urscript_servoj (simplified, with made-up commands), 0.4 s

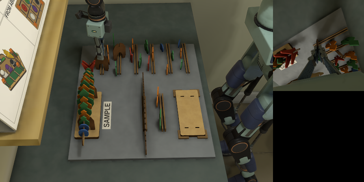R joints -3 67 -15 48 15 66 10, 706 -32 98, 0 0 -100, -31 -95 0, 3. Torso joints 403. Base. Camera 672 1150 1097, -6 -69 -72, -99 10 -1
servoj([-0.0588, 1.1697, -0.2641, 0.8392, 0.2613, 1.1569, 0.1668])
rq_move(249)
set_torso([0.403])
set_base([0.000, 0.000, 0.0000])

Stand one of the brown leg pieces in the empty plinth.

servoj([-0.0601, 1.1502, -0.2652, 0.8447, 0.2585, 1.1707, 0.1674])
rq_move(255)
